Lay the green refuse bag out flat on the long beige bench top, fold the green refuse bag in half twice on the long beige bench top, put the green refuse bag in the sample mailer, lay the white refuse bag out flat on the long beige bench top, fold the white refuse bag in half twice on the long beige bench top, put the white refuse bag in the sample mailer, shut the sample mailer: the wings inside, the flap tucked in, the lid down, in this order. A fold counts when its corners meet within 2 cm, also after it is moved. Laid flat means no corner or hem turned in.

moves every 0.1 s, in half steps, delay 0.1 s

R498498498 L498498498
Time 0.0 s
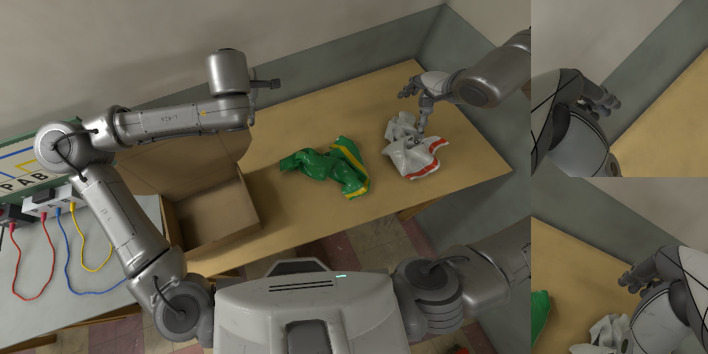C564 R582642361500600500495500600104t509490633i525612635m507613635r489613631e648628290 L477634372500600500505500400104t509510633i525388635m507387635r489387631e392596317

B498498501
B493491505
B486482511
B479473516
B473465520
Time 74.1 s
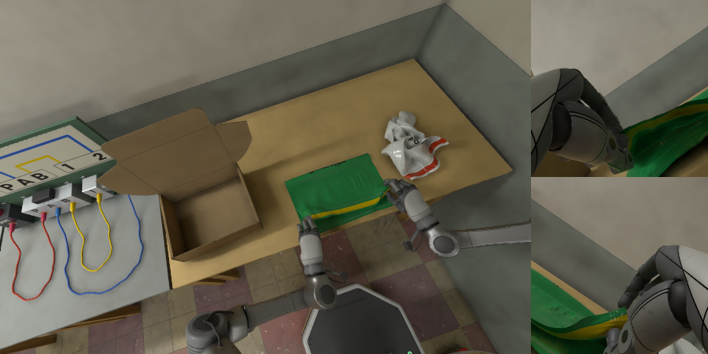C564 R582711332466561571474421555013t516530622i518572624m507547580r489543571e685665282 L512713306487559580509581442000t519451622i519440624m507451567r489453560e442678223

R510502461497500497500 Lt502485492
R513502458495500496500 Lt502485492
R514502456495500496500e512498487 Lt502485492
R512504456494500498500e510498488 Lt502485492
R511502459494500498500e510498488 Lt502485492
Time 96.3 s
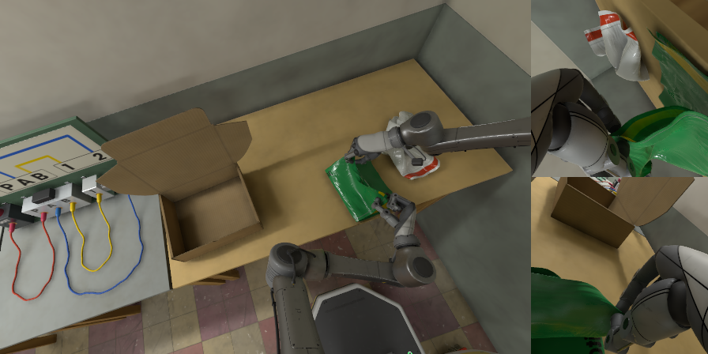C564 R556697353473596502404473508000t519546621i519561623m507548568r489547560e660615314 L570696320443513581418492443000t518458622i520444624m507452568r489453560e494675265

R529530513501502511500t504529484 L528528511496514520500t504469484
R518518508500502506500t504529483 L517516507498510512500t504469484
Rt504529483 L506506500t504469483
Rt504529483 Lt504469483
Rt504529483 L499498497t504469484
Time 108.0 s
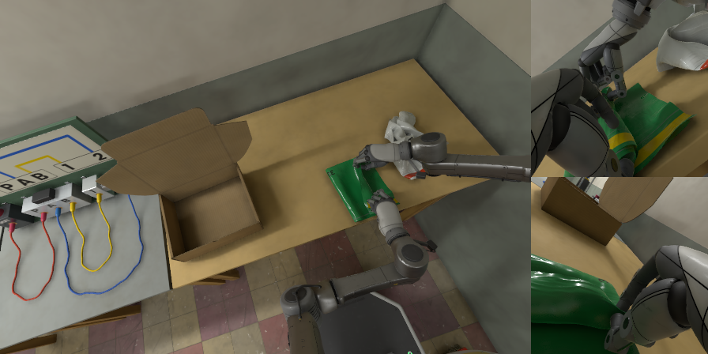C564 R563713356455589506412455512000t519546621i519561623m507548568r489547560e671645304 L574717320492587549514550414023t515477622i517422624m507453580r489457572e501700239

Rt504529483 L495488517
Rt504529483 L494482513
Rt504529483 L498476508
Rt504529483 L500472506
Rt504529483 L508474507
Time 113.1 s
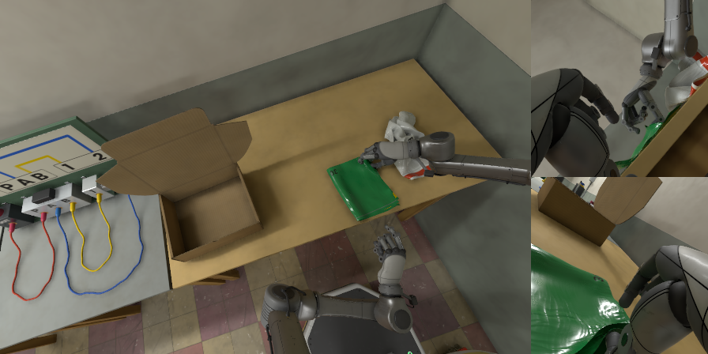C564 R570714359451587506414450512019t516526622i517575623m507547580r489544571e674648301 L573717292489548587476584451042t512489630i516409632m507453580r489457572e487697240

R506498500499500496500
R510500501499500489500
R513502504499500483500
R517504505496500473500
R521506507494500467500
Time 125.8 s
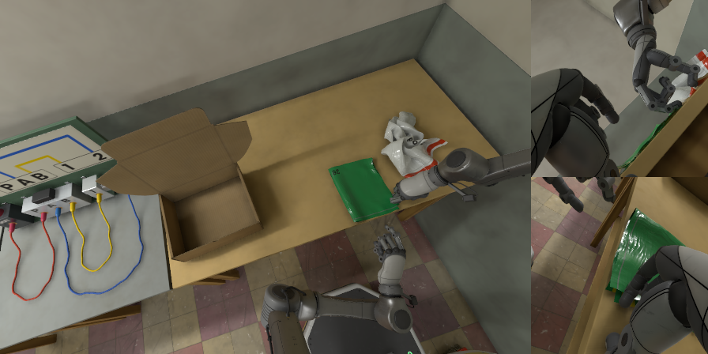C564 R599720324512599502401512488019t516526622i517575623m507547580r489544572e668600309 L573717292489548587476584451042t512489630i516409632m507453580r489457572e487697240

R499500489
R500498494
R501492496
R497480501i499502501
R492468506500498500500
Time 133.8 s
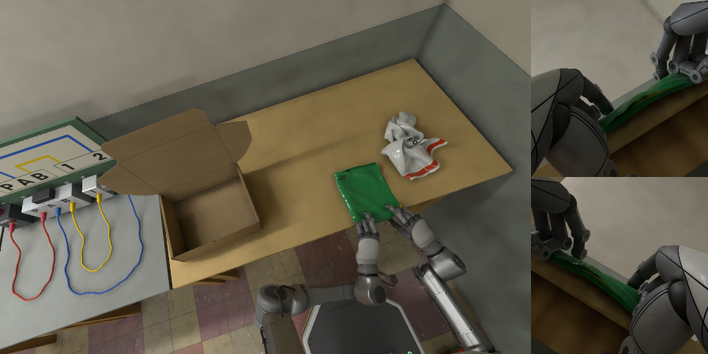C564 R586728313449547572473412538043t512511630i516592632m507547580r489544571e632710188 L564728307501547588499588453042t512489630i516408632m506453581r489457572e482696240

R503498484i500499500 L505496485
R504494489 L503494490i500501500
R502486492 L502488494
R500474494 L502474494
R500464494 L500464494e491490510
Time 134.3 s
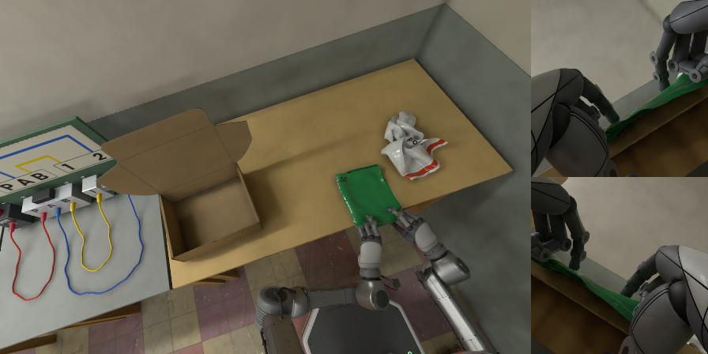C564 R587726311449547572473412538042t512511630i516591632m507547580r489544571e633709185 L565726304501547588499588453042t512489630i516409632m507453581r490457572e482696238

R502464494 L500464494e493490510
R501470496 L499470496e494492506
R501482496 L499482497e497496503
hold
hold
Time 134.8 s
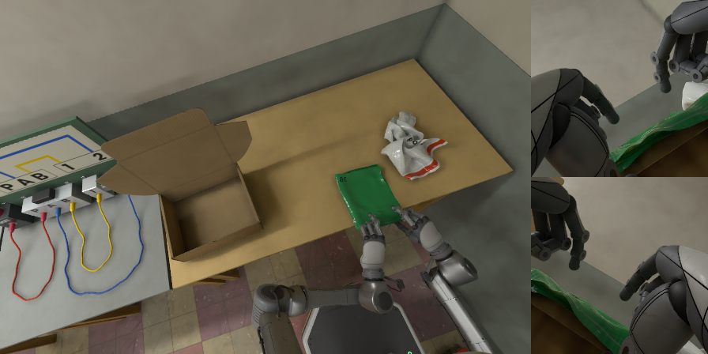C564 R587719310449547572473412538042t512511630i516591632m507547580r489544571e636708183 L565719303501547588499588453042t512489630i516409632m507453581r490457572e480694240

L501500498
hold
hold
hold
L501500498
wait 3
R496498507 L492496504
R493494515t500502498i500498498 L487494508t500498498i500501498
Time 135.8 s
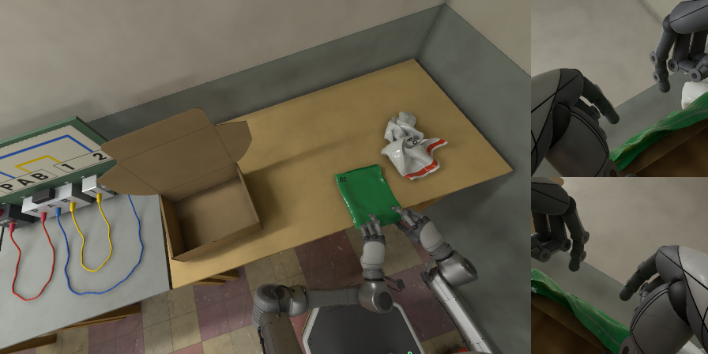C564 R587719310449547572473412538042t512511630i516591632m507547580r489544571e636708183 L565720303501547588499588453042t512489630i516409632m507453581r490457572e481694240

R495486517t501505495i500495495 L484488512t501495495i500505495
R495478515t502508492i500492492 L486480510t502492492i500508492
R495472509t501504495i500496495 L491470508t501496495i500505495
R497468503t500502497i500496497 L495466503t500498497i500504497
R499474502t500501499i500496499 L497474501t500499499i500504499e494490511
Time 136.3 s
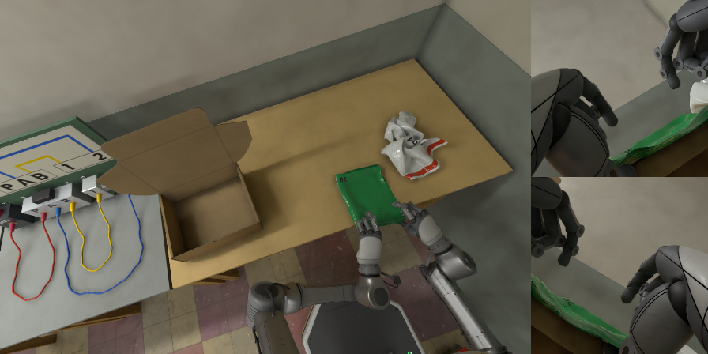C564 R586715314449547572473412538031t514518623i516583624m507547580r489544571e638709187 L561715307501547588499588453030t514482623i516417624m507453581r490457572e477692241

R499484502t500502499 L499484504
R497492503t501503500i501496500 L499494508t501497500i501505500
R496500505t501504500i501495500 L498500508t501496500i501505500
R499504504i501495500 L498504506t501496500i501505500
R499504502t500503500i500495500 L496504505i500505500
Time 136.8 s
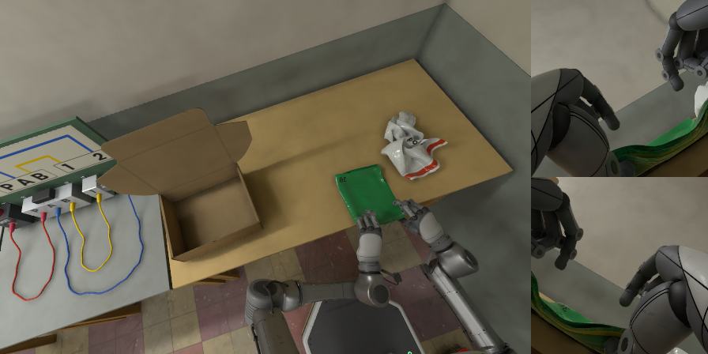C564 R585712315449547572473412538024t515522622i517576624m507547580r489544571e640709189 L561712308501547588499588453023t515479622i518425623m507453581r490457572e476690243

R500504500t500504500i500495500 L497504501t500496500i500505500
R501504498t501504500i501495500 L499504497t501496500i501505500
Rt501505500i501495500 L501504496t501495500i501505500
R501502496t501505500i501495500 L501502496t501495500i501505500
R501504496t501505500i500495500 L499502496t501495500i500505500
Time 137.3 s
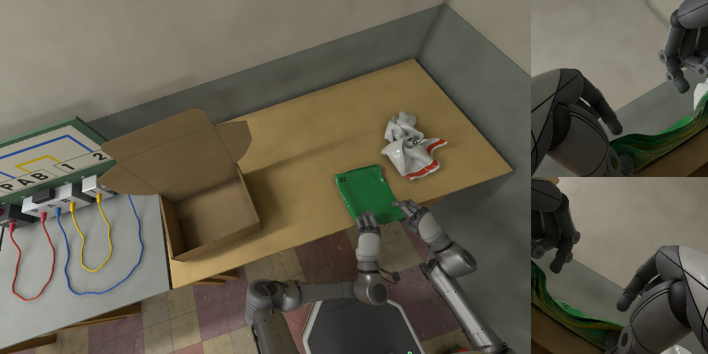C564 R586714316449547572473412538014t516528622i518569624m507547580r489544571e639710189 L561714309501547588499588453013t516472622i519432624m507454581r490457572e476691243

R501504496t501505500i500495500 L499504496t501495500i500505500
R501504496t501505500i500495500 L499504496t501496500i500505500
R501504496t501505500i501495500 L501502496t501496500i501505500m500499500
R501504496t501505500i501494500 L499502496t501496500i501505500
R501502496t501505500i501494500 L499504496t501496500i501505500
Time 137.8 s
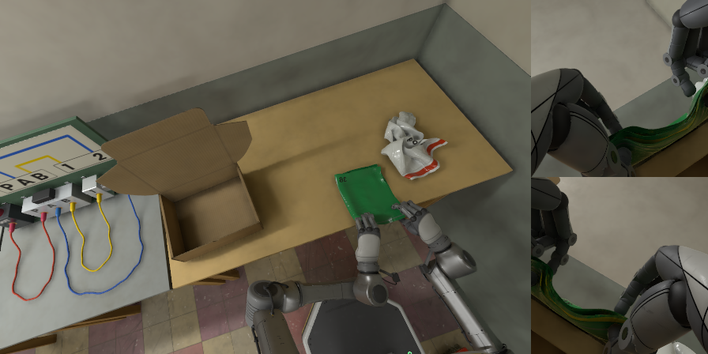C564 R586715315449547572473412538002t517536622i519561624m507547580r489544571e639709188 L561715308501547588499588453003t517465622i519440624m507453580r490457572e476691242

R501502496t500504500i500495499 L499504496t500496500i500505499
R501502496t501504500i501495499 L501502496t500496500i500505499
R501502496t501505500i501495498 L499502496t501496500i501504499
R501504496 L499504496t501495500i501504499
R501504496t501506497i501493496m500500499 L499504496
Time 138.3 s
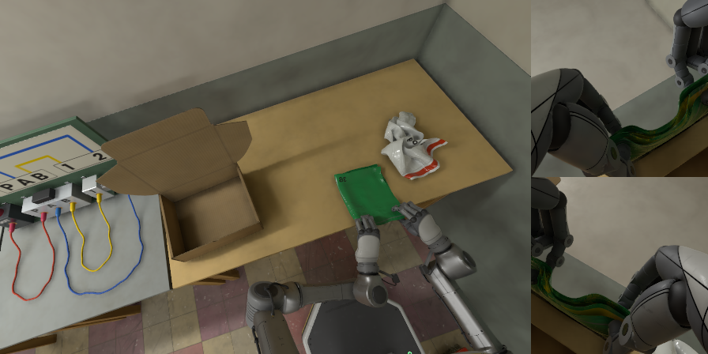C564 R586716315449547572473412538000t518539623i520556624m507547580r489544571e638709188 L561716308501547588499588453000t518461623i520444624m507453581r490457572e476692242

R501504496t502518492i503482489m500500497r500500497 L499504496t501488495i502512493m500500498r499500498
R501504496t504529485i506473480m500500496 L499504496t503477489i505522484m500500496r499500497
R501502496t504532483i506471477r500500497 Lt504468482i507529475r500500497
R501502496t504532483m500500497r500500497 L501502496t504468483i507529476m500500497r500500497
Rt504532483m500500497r500500497 Lt504469484m500500497r500500497
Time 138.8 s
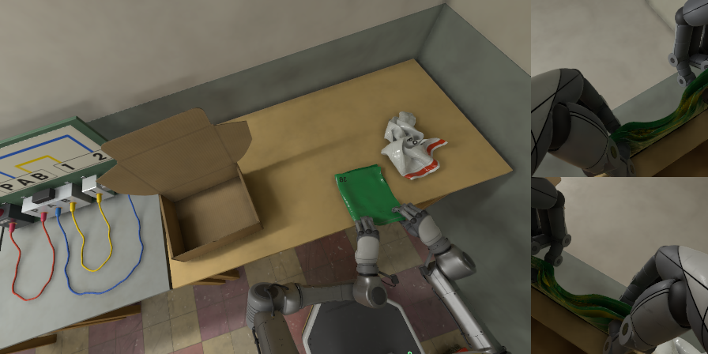C564 R587717314449547572473412538000t518540622i520555623m507548577r489544568e638709187 L561717307501547588499588453000t518460622i520445624m507452578r489456568e477692241

Rt504532483m500500497r500500497 Lt504469484m500500497r500500497
R499500497t504532483m500500497r500501497 Lt504469484m500500497r500499497
Rt504532483m500500497r500501497 Lt504469484m500500497r500499497
Rt504532484m500500497r500501497 Lt504469484m500500497r500499497
Rt504532484m500500497r500501497 Lt504469484m500500497r500499497
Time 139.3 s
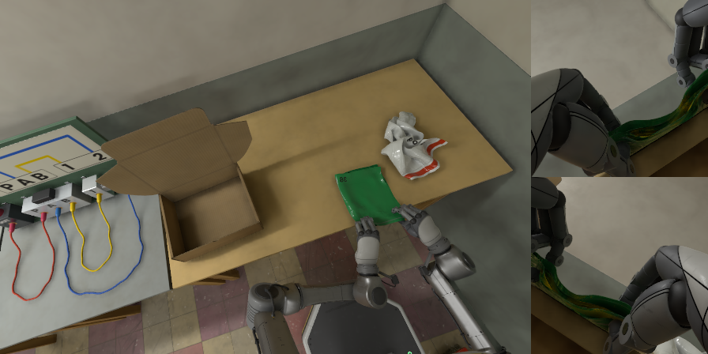C564 R587718314449547572473412538000t518540622i520555623m507549574r489545563e637709187 L561718307501547588499588453000t518460622i520445624m507452573r489455563e477692241

Rt504532484m500500497 Lt504469484m500500497
R501498498t504531483m500500497r500501499 Lt504469484m500500497r500499498
Rt504531483m500500497 Lt504469484r500499499
Rt504531483 Lt504469484
Rt504531484r500501500 Lt504469484
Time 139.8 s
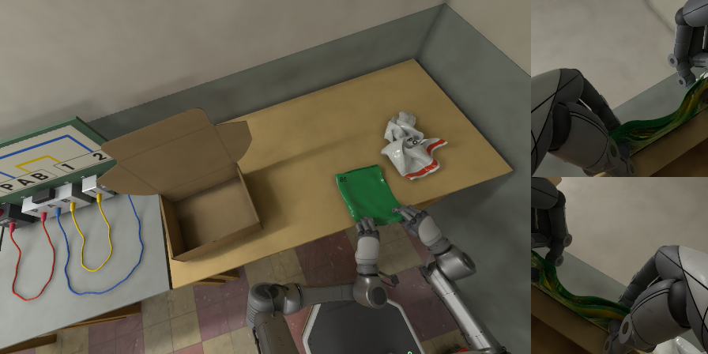C564 R587718314449547572473412538000t518540622i520555623m507549569r489546560e638709187 L561718307501547588499588453000t518460622i520445624m507452568r489454560e477692241

Rt504531484 Lt504469484
Rt504531483m500500499 Lt504469484
R500498494t504531483 L501500492t504469484
R502498488t504531484i506472478 L502498488t504470484i507528477
R504498487t502523489i504480485m500500502r500499502 L504498487t502478489i504519485m500500502r500501502e504500501
R504498487t501508496i501497495m500498507r500497507 L504498487t500496497i501500496m500503505r500503507e504500501
Rt499497500i498509500m500499508r500499507 Lt498508500i498486500m500501510r500501508e502502501
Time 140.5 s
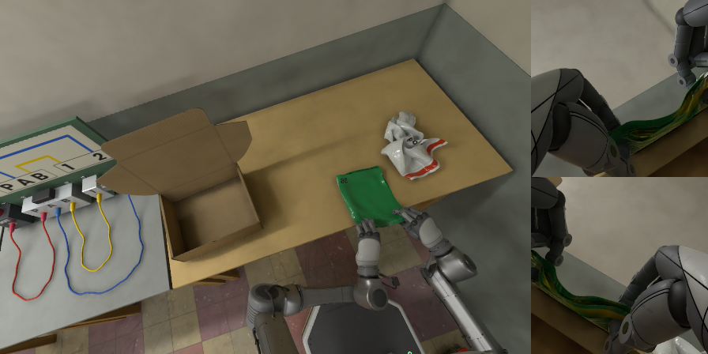C564 R587718312449547572473412538000t518540622i520555623m507549568r489547561e638708185 L561718305501547588499588453000t518460622i520445623m507452569r489454561e477693240

R499498496t499495501i498511501m500499509r500499506 L499500496t498511501i497484501m499500510r500500507
R501496498t499493502i498510502r500499505 Lt498511502i497486502r500500505
Rt499496501i499504501m500499504 L501498498t499505501i499495501r500501503
R500496500t500499500 Lt500501500
Ri500499500 Li500501500
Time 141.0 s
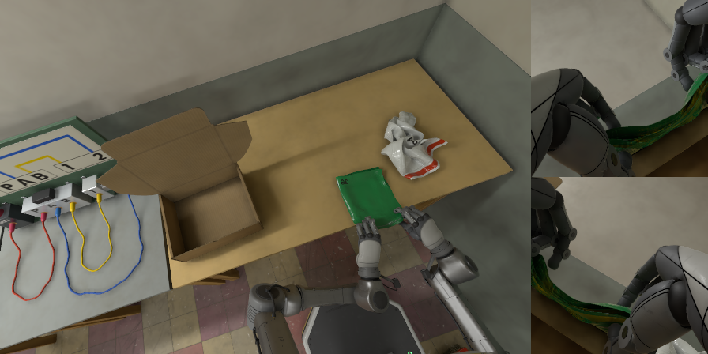C564 R588717311449547572473412538006t517535623i518567624m507547580r489544571e638708184 L561718304501547588499588453014t516470622i518427624m506453580r489456571e477693240

R499496496
R501496492
R504496489
R505496485t500502500i500498500
R504496487t501505500i501495500
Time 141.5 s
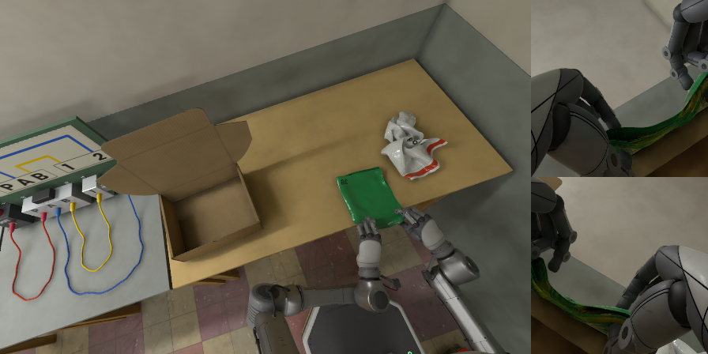C564 R588717310449547572473412538005t517535622i518567624m507546580r489544571e638708183 L562718304501547588499588453013t516470622i518428624m506453581r489456571e477693240

R501498490t501505500i501495500
Rt501505500i501494500
Rt501505500i500494500
Rt501505500i500494500
Rt501505500i501494499
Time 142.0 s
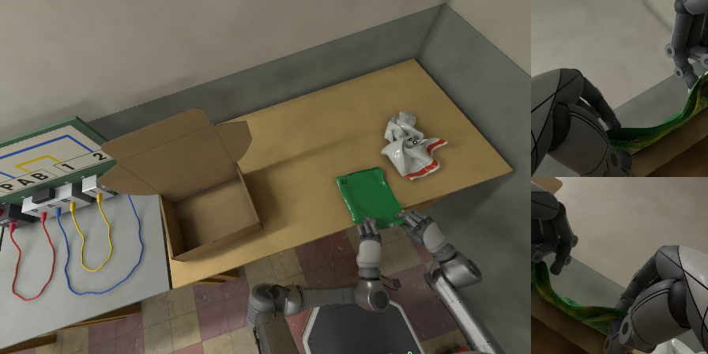C564 R588717308449547572473412538000t518542623i519559624m507546580r489544571e638707182 L562718304501547588499588453013t516470622i518428624m506453581r489456571e477693240

R501500498t501506499i501494498
Rt501508497i502492496m500501499
Rt502520490i504480487m500500497r500500497
Rt504530482i506471478m500500496
R500500500t505533480i507469475r500500497
R499500502t505533481m500500497r500500497
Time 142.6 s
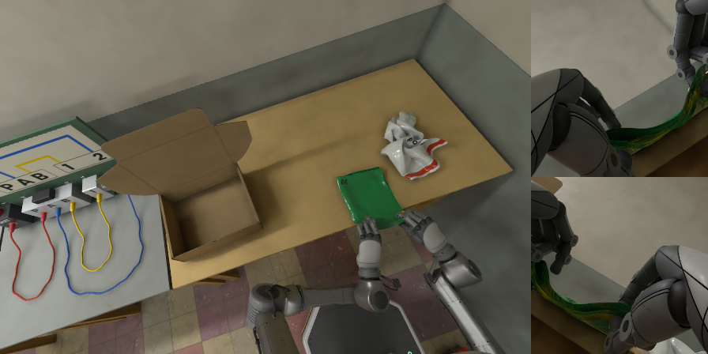C564 R588717309449547572473412538000t518543623i520558625m507547577r489544569e638707182 L562718304501547588499588453013t516470622i518428624m506453581r489456571e477693240

R497498503t504533481m500500497r500500497
R496498507t504532481m500500497r500500497
R497498510t504532481m500500497r500501497
R498498508t504532482i507469477m500500497r500501497
R498500506t504532482m500500497r500501497
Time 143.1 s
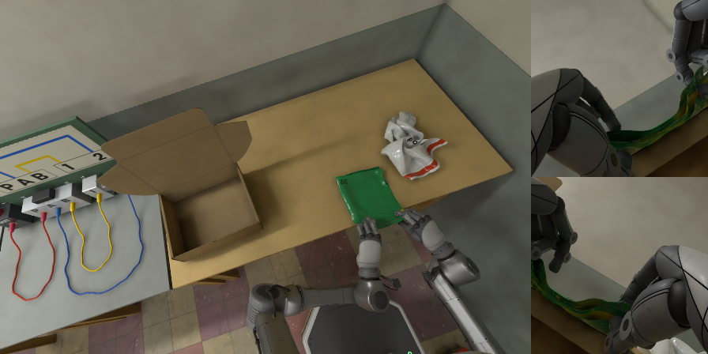C564 R588717310449547572473412538000t518543622i519558624m507547573r489544564e638708184 L562718304501547588499588453013t516470622i518428624m506453581r489456571e477693240

R497500503t504533482m500500497
Rt504533482m500501498r500501498
Rt504533482m500501498
Rt504532481m500501499r500502499
Rt504532481i507469476
Rt504532481
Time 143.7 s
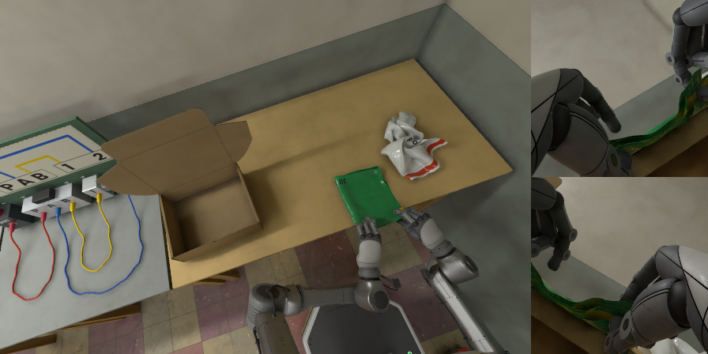C564 R587717312449547572473412538000t518543622i519558624m507548568r489547560e638708185 L562718304501547588499588453013t516470622i518428624m506453581r489456571e477693240

Rt504532481
R500496500t504532481
R500494500t504532481
R500492500t504532481
R500488500t504532481
R500484500t504532481
R498486499t504532481
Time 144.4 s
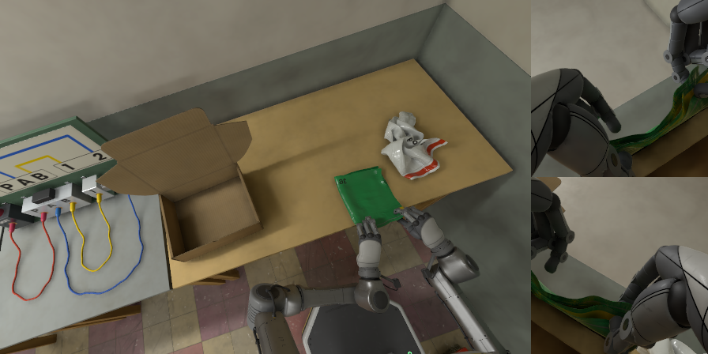C564 R587716312449547572473412538000t518543622i519558624m507548568r489547560e639708185 L562718304501547588499588453013t516470622i518428624m506453581r489456571e477693240

R499488497t504532481
Rt504532481
Rt504532481
Rt504532481
R500498500t504532481
Rt504532482i507470477
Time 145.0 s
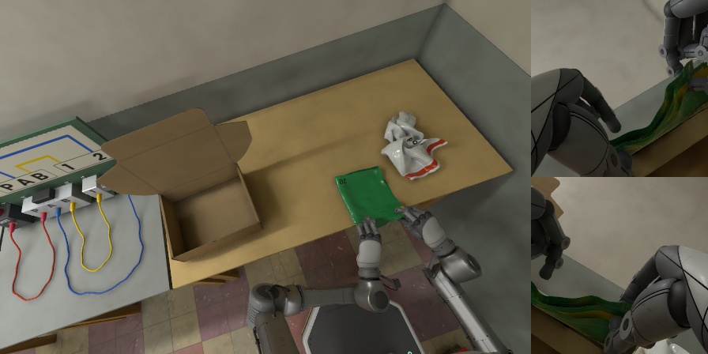C564 R587714312449547572473412538000t518543622i519558624m507548568r489547560e640708185 L562718304501547588499588453013t516470622i518428624m506453581r489456571e477693240

Rt503522488i505478485m500500502r500498502
Rt500503496i501497495m499499507r500499505
Rt498489499i499511499m499499509r500497508
Rt498487500i498514500m500500506r500499506
Rt498487502i498513502r500499505
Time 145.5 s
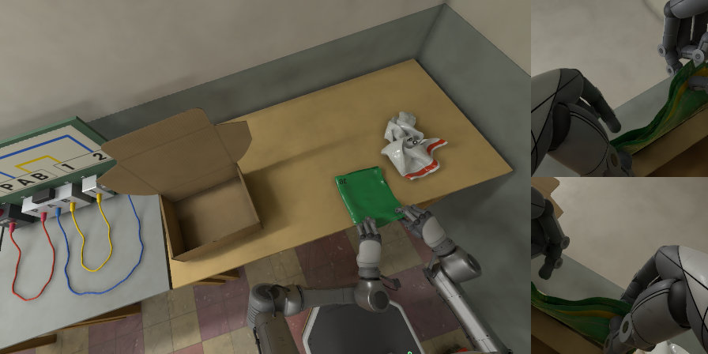C564 R587713312449547572473412538000t518541620i520560622m507547575r489545565e640708185 L562718304501547588499588453013t516470622i518428624m506453581r489456571e477693240

Rt499495501i499505501m500500502r500499504
Rm500500503
R499498497t500501500i500499500
R499496497m500500502
R499494497
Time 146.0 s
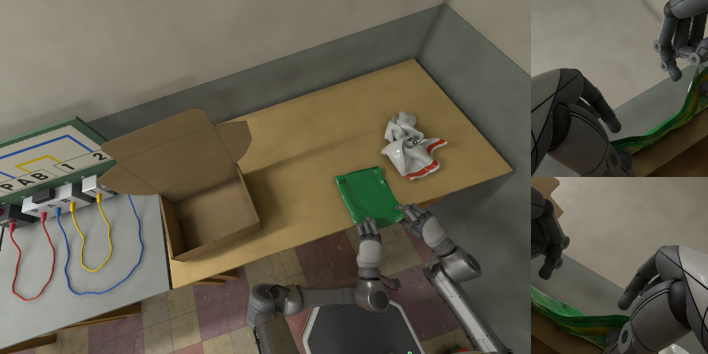C564 R587713312449547572473412538014t516530622i518572624m507547579r489543572e640708185 L562718304501547588499588453013t516470622i518428624m506453581r489456571e477693240

R498494499
R498494499
hold
R497494497
R497494497
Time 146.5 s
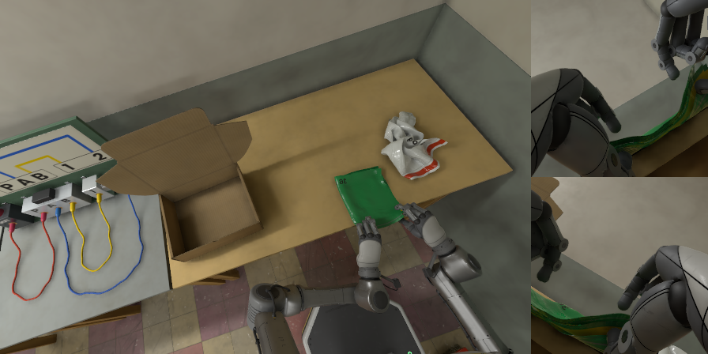C564 R587712312449547572473412538013t516531622i518571624m507547580r489543572e641708186 L562718304501547588499588453013t516470622i518428624m506453581r489456571e477693240

R497494497
hold
R499496496
R502496492
R504498489
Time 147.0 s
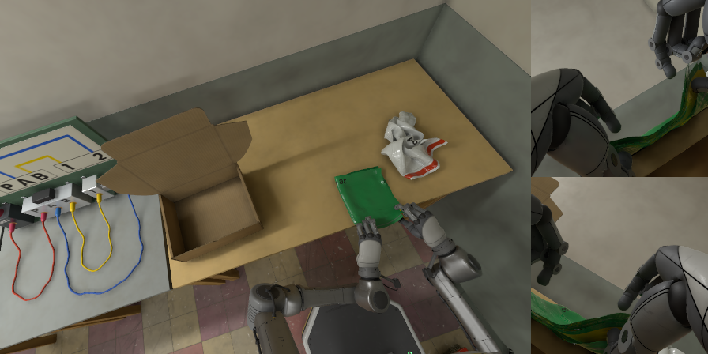C564 R586712312449547572473412538013t516531622i518571624m507547580r489543572e641708185 L562718304501547588499588453013t516470622i518428624m506453581r489456571e477693240

R504500487
R504500489
hold
hold
hold
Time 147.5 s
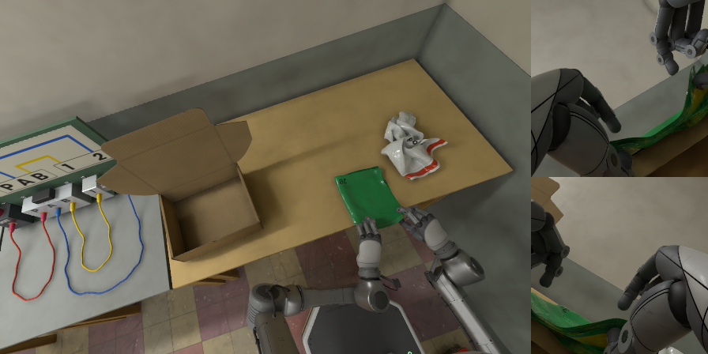C564 R587712310449547572473412538013t516531622i518571624m507547580r489543572e641707183 L562718304501547588499588453013t516470622i518428624m506453581r489456571e477693240

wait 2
R500502500
R499504502t500502500i500498500
R499506502t501505500i501495500
R501506503i501495500
R502506501t501505500i501495500
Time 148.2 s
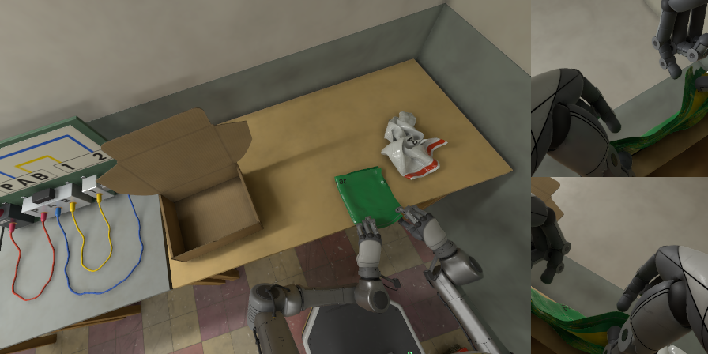C564 R587713310449547572473412538008t517534622i518568624m507547580r489543572e640708184 L562718304501547588499588453013t516470622i518428624m506453581r489456571e477693240

R501504498t501505500i500495500
R501502496t501505500i500495500e489500496
R501502496t501505500i501495500e489500496
R501504496t501505500i501495500e494500498
Rt501505500i501495500e498500499
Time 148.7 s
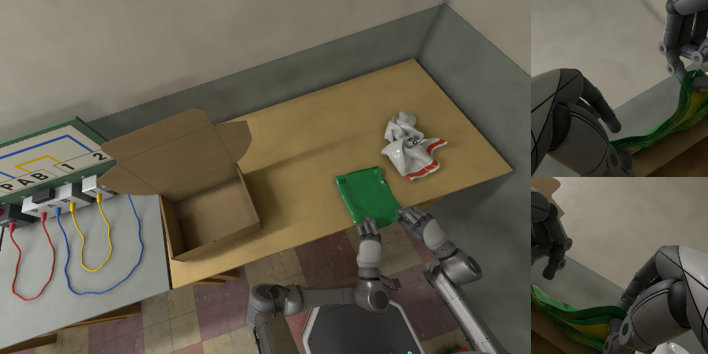C564 R588714310449547572473412538000t518541622i519561624m507547580r489543572e639708183 L562718304501547588499588453013t516470622i518428624m506453581r489456571e477693240

R501502498t501505500i500495499
R501502496t501505500i500494499
R501502496t501506499
R499502496t501508497i502492496m500500499r500500499
R499504497t503521490i505480487m500500497r500500497
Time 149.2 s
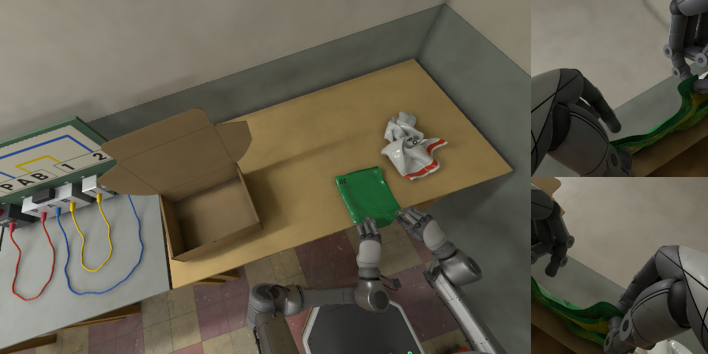C564 R588715310449547572473412538000t518544624i519558626m507547580r489543572e638708183 L562718304501547588499588453013t516470622i518428624m506453581r489456571e477693240

R501504498t504531482i507471478m500500496
Rt505533480i508469475r500500497
R501500496t505533480m500500497r500500497
Rt505533481m500500497r500500497
Rt505533481m500500497r500500497
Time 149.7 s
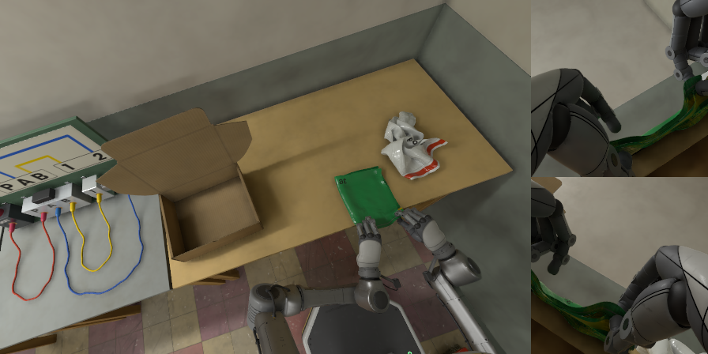C564 R588716310449547572473412538000t519544623i519558625m507547575r489543567e638707183 L562718304501547588499588453013t516470622i518428624m506453581r489456571e477693240

Rt505533481m500500497r500501497
Rt505533481m500500497r500501497
Rt505533481m500500497r500501497
R499500502t505533481m500500497r500501498
R500500506t505532481m500501497r500501498
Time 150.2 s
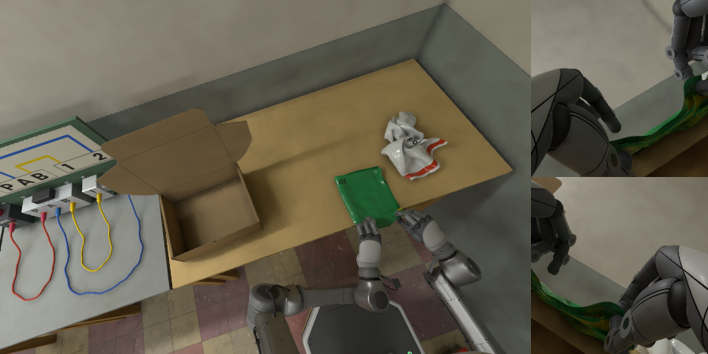C564 R588716310449547572473412538000t519545623i519558625m507547570r489544562e638707183 L562718304501547588499588453013t516470622i518428624m506453581r489456571e477693240

R501500511t505532481r500501499
R500500513t505533481r500502499
R500500513t505533481
R500500513t505532481
R499500510t505532481
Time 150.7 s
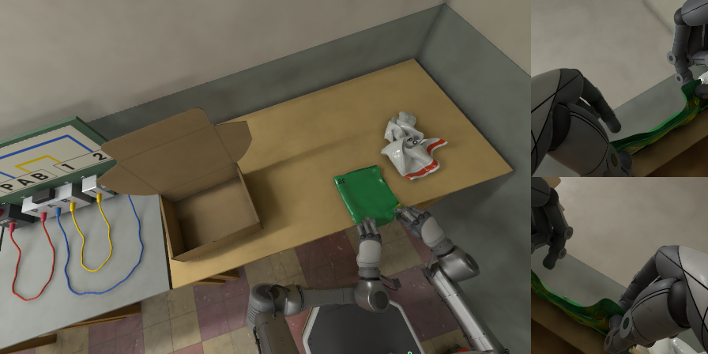C564 R588717313449547572473412538000t519545623i519558625m507548568r489547560e638709186 L562718304501547588499588453013t516470622i518428624m506453581r489456571e477693240

R500500506t505532481
Rt505533481
R500498500t505533481
Rt505532481
Rt505532481
Rt505532481 L499500496
R499500496t505533481 L501500484
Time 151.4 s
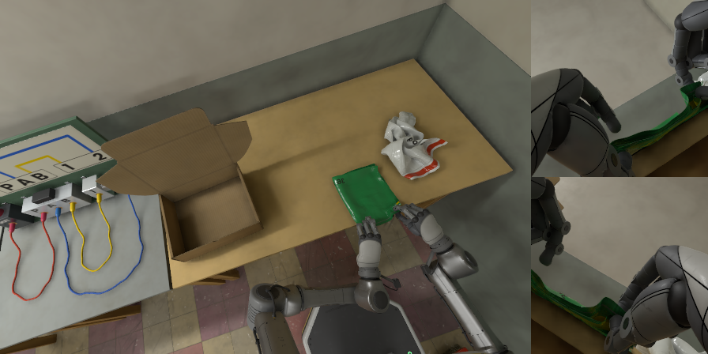C564 R588717315449547572473412538000t519545623i519558625m507548568r489547560e638709188 L562718304501547588499588453013t516470622i518428624m506453581r489456571e477693240

R500500494t505533481 L503498470
R501500492t505532481 L503494457498500499500
R499500491t504532482i507470477 L499486451494500498500t500502500i500499500e492506485
R497500495498500499500t501519493i504481489m500500502r500499502 L491464463485500500500t499506500i499495500e478494495
R499498497t497491505i499508504m499500505r500497507 L480446483479500502500t499509500i499492499e463480503
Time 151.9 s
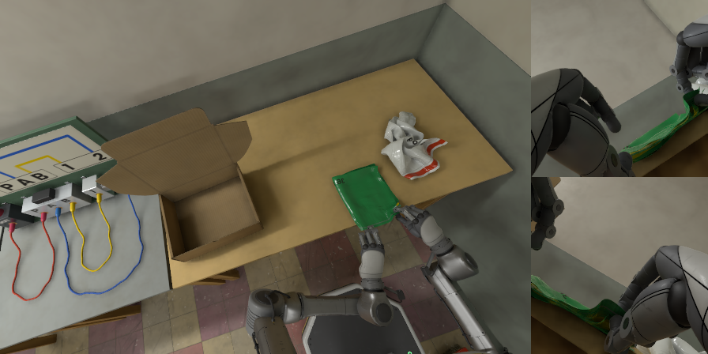C564 R588717313449547572473412538000t519545623i519558625m507548568r489547560e638709187 L562716295502550587499587450015t516471622i518427624m506453581r489456571e476695237

R498494499497500497500t495474508i497530507m499497509r500498506 L472440508474504502500t498510502i499490501e451464514
R496494501t494467507i497535506m500499509r500498508 L471444524472510504500t498510505i499490505e446450525
R495494503497500497500t495475502i498524502m500500506 L476462534473518506500t497511508i499490508e442438532
R497500503t497478500i500507500m500501503 L482480543475526507500t498510508i500491508e439428535
R498498506497500497500t498485499 L487492548477528507500t498509505i500494505e440422536
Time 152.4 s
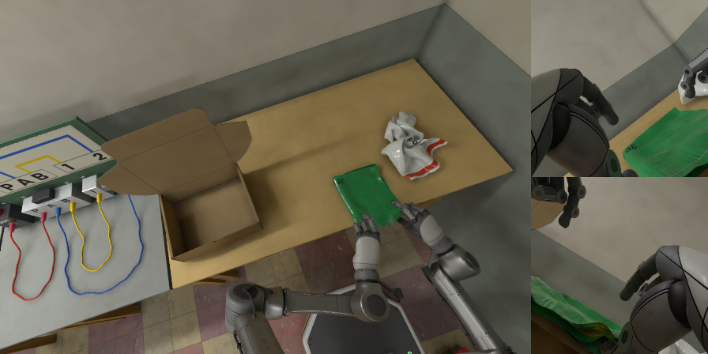C564 R587716314450550571471414541038t513516631i516592632m507547579r489543571e641709187 L556705299507570571490571431040t513488629i516410631m506453581r489456571e464684241

R499494502t499497500m500500501 L487494548479530508500e445416535
R498492499496500499500t500502501 L487494546479530508500t500500501e450410532
R496492499 L487496548479530508500e456408532
R496492501499500497500 L486496550479530508500e465406531
R497492501 L488496551477530507500e473406531
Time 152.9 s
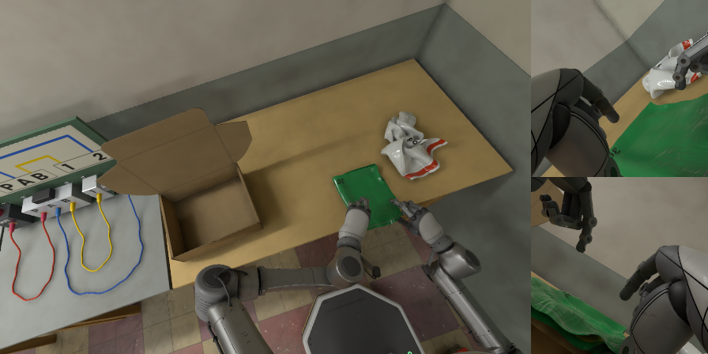C564 R586715315451553569470415543043t512510631i516592632m507547580r489543571e644709189 L553704312518584552465555424046t512492633i516406634m506453581r489456571e450662251

R498492499498500499500 L488496551477530507500e483408532
R496492499498500499500 L491498549479530508500e495412536
R496490499 L499500548480530510500
R496490499 L506502548481530513500
R497492501498500499500 L515504547484532516500
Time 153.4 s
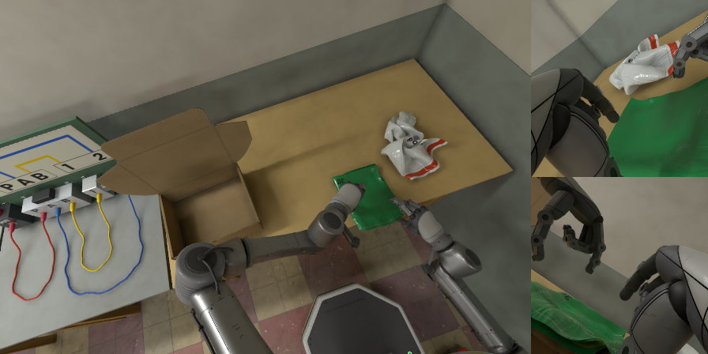C564 R585713315452554569469416544043t512511631i516591632m507547580r489543571e647709190 L551705324521593528440536428046t512492633i516406634m506453581r489457571e448639260

R496492501 L522504545486532517500
R496492499499500497500 L524506543486530519500
R496492499 L524506543486530519500
R496492499 L524506543488530519500
R496492499498500499500 L525506541488530517500
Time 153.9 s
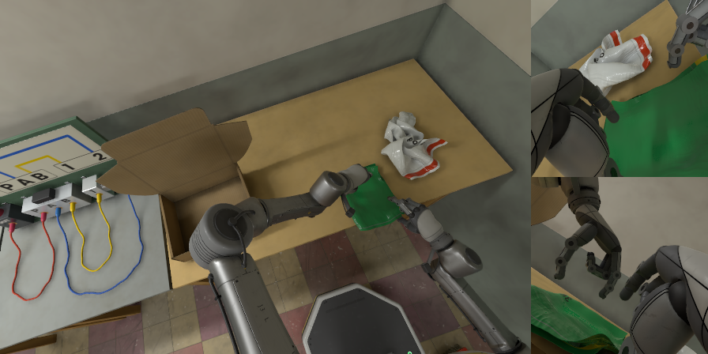C564 R584712315453556568468417546043t512510631i516591632m507547580r489543571e650708192 L557707336512599510418516445046t512492633i516406634m506453581r489457571e465618275

R496490501t500501499 L522504536489526515500
R496490501 L518504531489522513500
L511502518494514511500
R496494499 L504498508498506506500
hold
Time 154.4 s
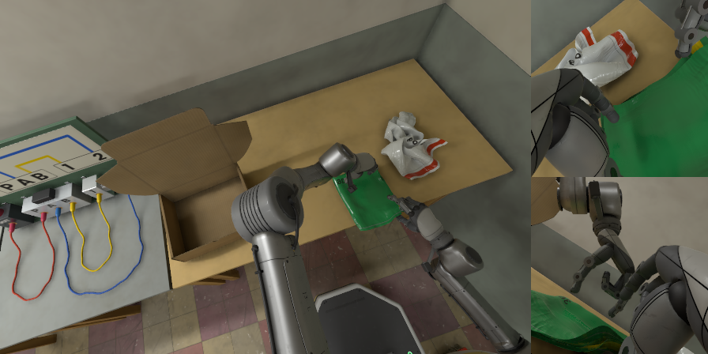C564 R584710316453557567467418547043t512511630i516591632m507547580r489543571e653708194 L561709344501600501408501462046t512492633i516406634m506453581r489456571e489607284

L499498497
hold
R501500498498500499500
hold
R499498497
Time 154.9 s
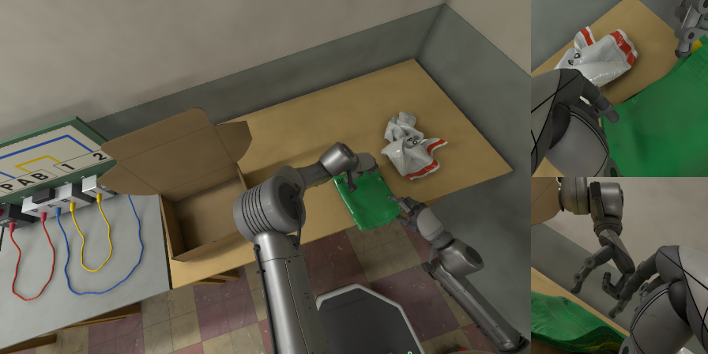C564 R584710316453557567467418547043t512511630i516591632m507547580r489543571e654708195 L561709344501600501407501462046t512492633i516406634m506453581r489457571e490607284

hold
hold
L497496497
hold
hold
L499498497
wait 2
R499496496 L499502497
